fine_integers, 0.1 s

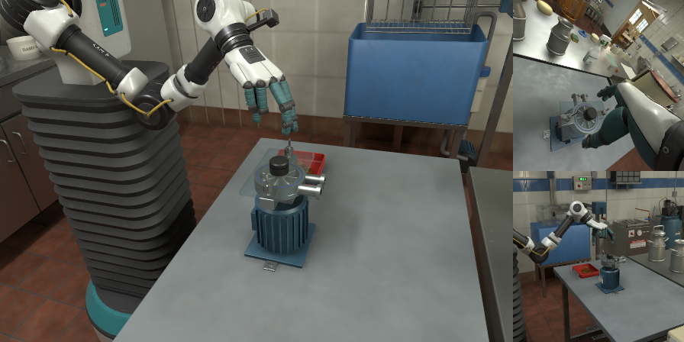R 578 -271 257, 13 -10 -99, 76 -63 16, 91, tips 15 -5 124, 24 101 126, 7 100 126, -10 40 66, -21 39 59. Base. Camera 754 -887 552, -28 80 -53, 96 29 -6
57811,-27144,25664,27066,12750,1037,9085,1503,-547,12443,2376,10076,12558,650,10001,12583,-980,4003,6576,-2116,3868,5929,0,0,0

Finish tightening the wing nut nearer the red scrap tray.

54959,-30662,28077,25207,11875,2276,9600,1499,-1208,12295,2371,10560,12444,648,10672,12522,-987,4003,6563,-2086,3872,5937,-4,-6,-7
